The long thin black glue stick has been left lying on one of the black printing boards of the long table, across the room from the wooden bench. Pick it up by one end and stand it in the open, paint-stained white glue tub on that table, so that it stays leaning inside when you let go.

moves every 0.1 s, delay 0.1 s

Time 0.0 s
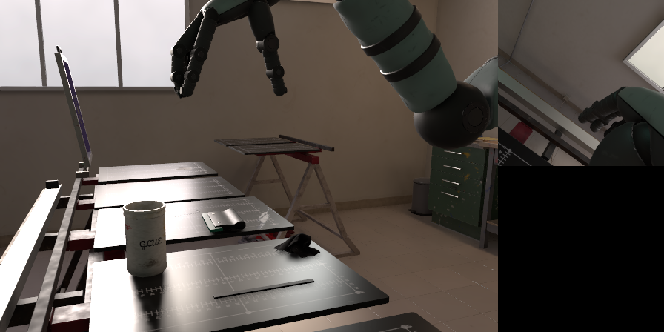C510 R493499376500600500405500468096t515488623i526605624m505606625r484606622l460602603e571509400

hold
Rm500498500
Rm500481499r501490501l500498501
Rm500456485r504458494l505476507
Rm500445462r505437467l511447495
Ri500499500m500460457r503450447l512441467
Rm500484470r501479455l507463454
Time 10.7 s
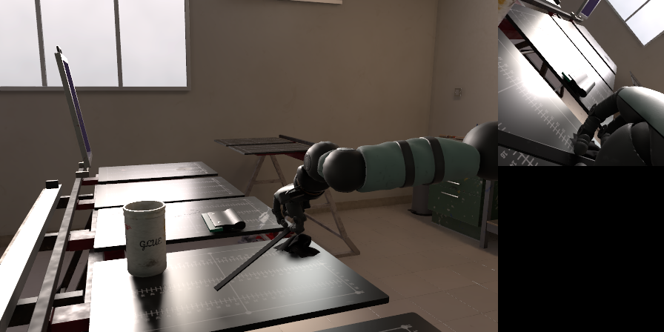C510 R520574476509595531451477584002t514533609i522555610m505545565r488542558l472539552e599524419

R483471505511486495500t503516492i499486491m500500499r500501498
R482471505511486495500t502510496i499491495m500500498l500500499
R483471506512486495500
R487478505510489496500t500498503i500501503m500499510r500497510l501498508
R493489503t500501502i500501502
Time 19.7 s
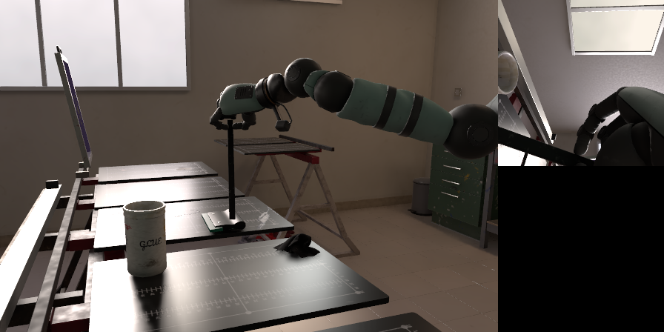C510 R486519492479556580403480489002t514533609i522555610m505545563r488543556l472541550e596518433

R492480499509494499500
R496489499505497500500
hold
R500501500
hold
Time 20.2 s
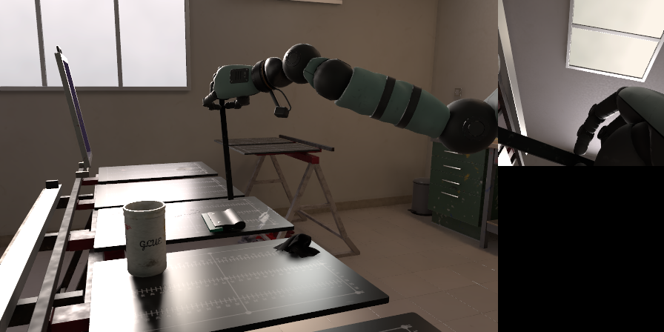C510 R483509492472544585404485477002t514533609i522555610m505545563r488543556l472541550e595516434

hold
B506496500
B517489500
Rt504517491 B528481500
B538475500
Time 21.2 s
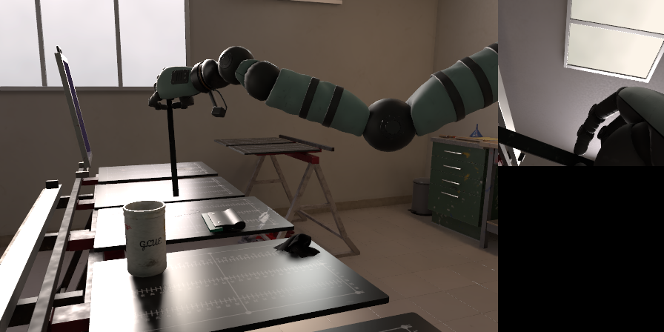C510 R444509502472544585404484477002t515533609i522555610m505545563r488543556l472541550e557516444

B536476499
B526483499
B515490500
hold
hold
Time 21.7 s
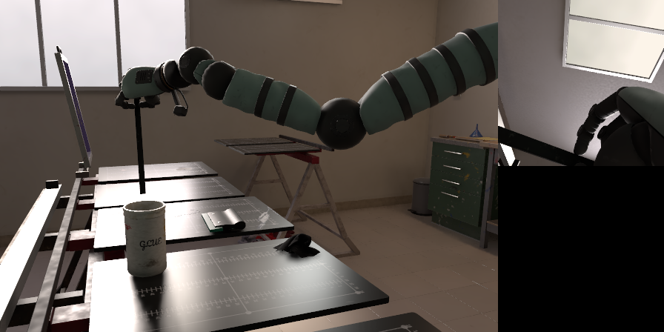C510 R430509507472544585404484477002t515533609i522555610m505545563r488543556l472541550e543516448

hold
hold
hold
hold
R500510499499500500500
R500522498498500499500
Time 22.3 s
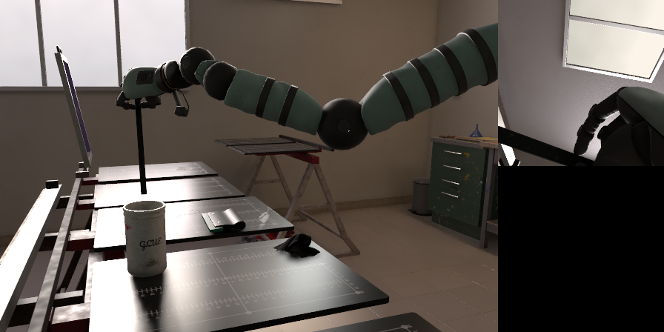C510 R430509506472544585404484477002t515533609i522555610m505545563r488543556l472541550e543516448

R501533497498500499500
R501538496497499499500
R501543495496499499500
R501543496497500499500
R501542496497500499500
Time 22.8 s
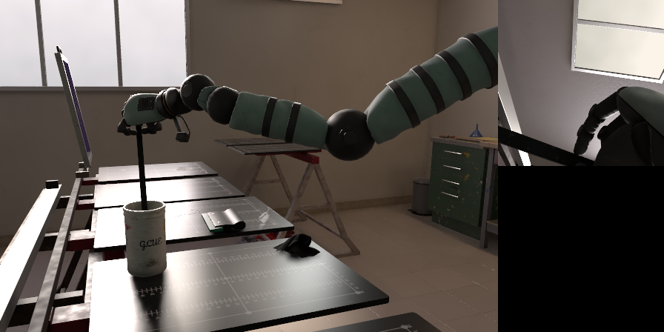C510 R431527505472549582404485477002t515533609i522555610m505545563r488543556l472541550e546522448

R501541496497499499500
R501538497497500499500
R501533497497500499500
R501526497
R501520499499500500500
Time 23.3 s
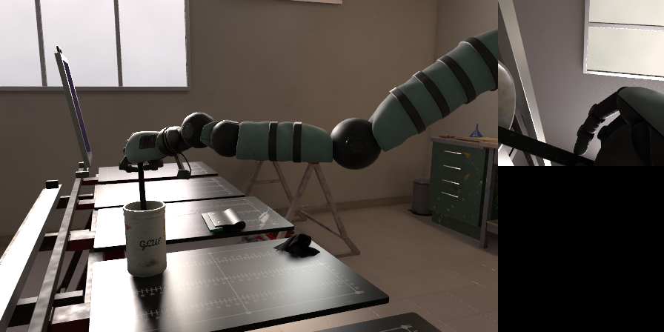C510 R431550502473554580404485478002t515533609i522555610m505545563r488543556l472541550e550526447

R500515499499500500500
R500510499499500500500
hold
R500501500
hold
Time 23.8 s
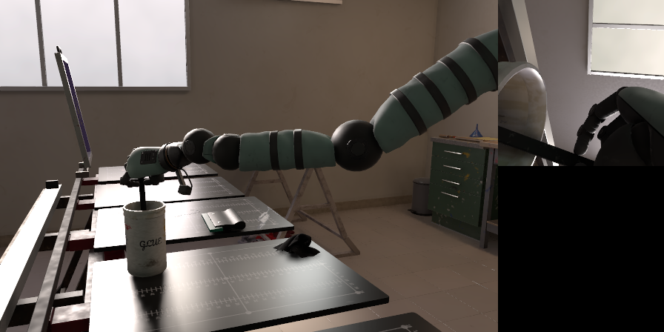C510 R432557502474555579404485478002t515533609i522555610m505545563r488543556l472541550e550526447

hold
Rt504513493i499489493
R500499499t501505498i499496498
Rt500499500i500501500
R501499498
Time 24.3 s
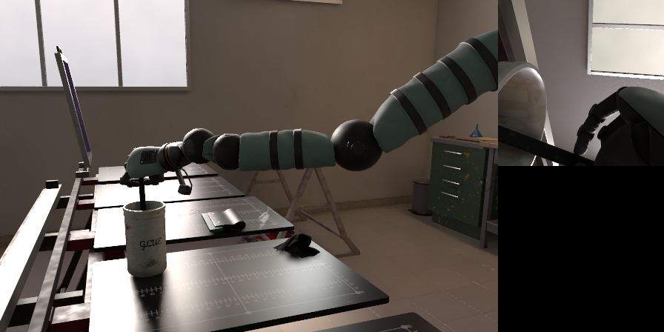C510 R431556502474555579404485478002t515533609i522555610m505545563r488543556l472541550e550526447

R502496495t500498500
R503492492t500497500i500505500m500499503r500499502l500499502
R504487488t501495500i501508500m500499505r500498506l501498505
R505481486t501492501i501510500m500500506r500497507l501497505
R505472485t501492500i501509500m500500506r500498506l500498505
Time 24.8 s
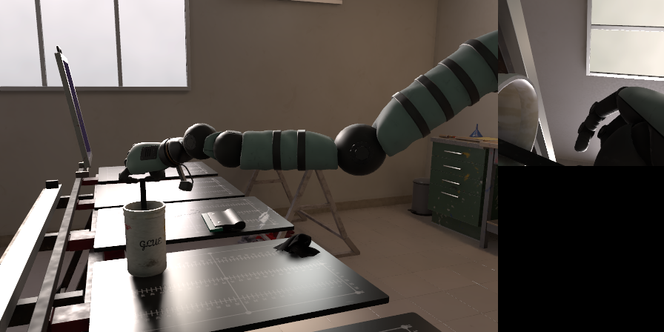C510 R433553498473555579404485478008t515530609i522560610m505544566r488542559l472539553e551528445

R505466485t500496500m500499505r500499504l500499504
R504467488t500499499m500499504l500500503
R503470491
R502475494r500500501
R501483496m500500501
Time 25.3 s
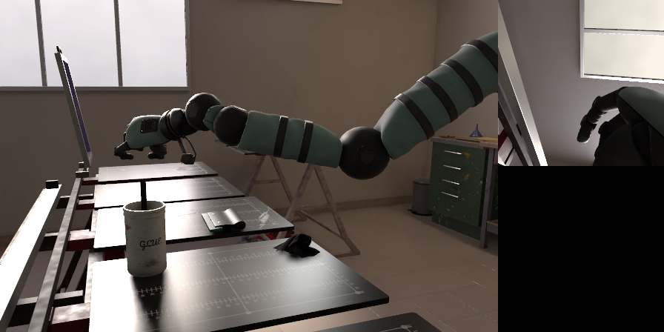C510 R435536491473555579404485478018t516523609i523569610m505544573r489540565l473537559e551528441

R501492498
hold
R500500500
hold
hold
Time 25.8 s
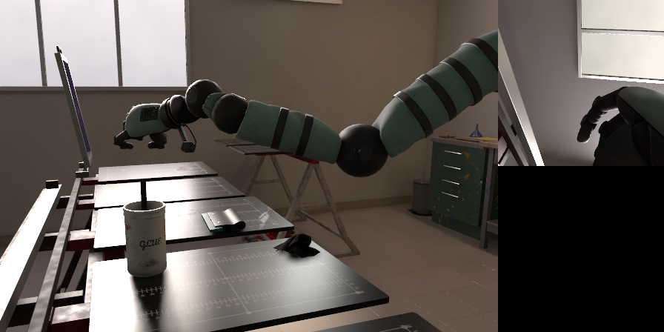C510 R435532490473556579404485478018t516523608i523569610m505544574r489540566l473537559e550527440

hold
hold
hold
hold
hold
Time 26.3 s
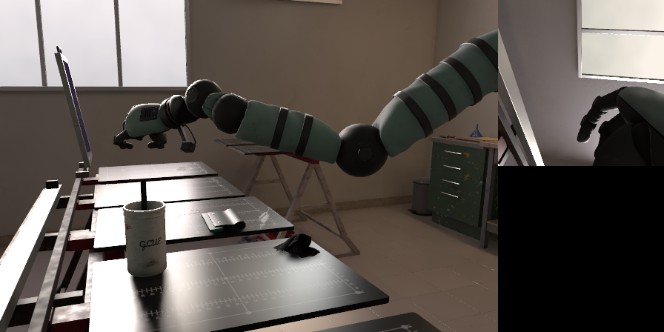C510 R435532490474555579404485478018t516523608i523569610m505544574r489540566l473537559e550527440

hold
hold
hold
hold
hold
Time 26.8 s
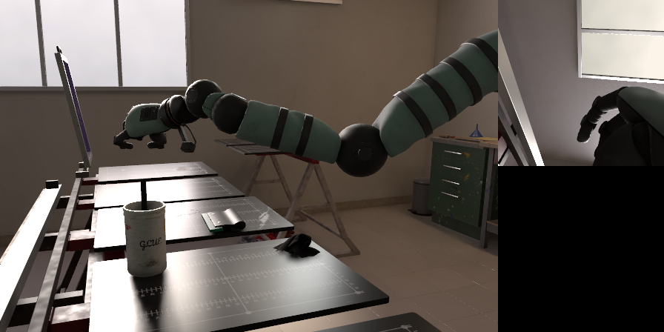C510 R435532490474555579404485478018t516523608i523569610m505544574r489540566l473537559e550527440

hold
hold
hold
hold
hold
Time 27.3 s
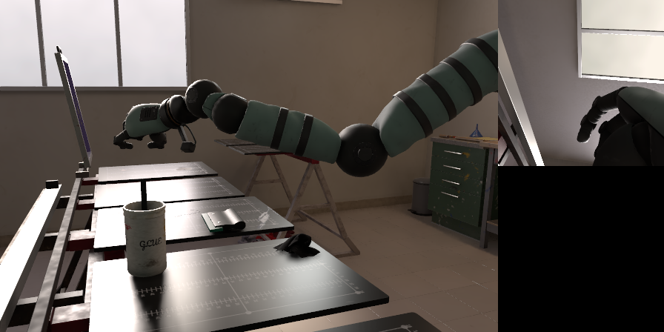C510 R435532490474555579404485478018t516523608i523569610m505544574r489540566l473537559e550527440

done
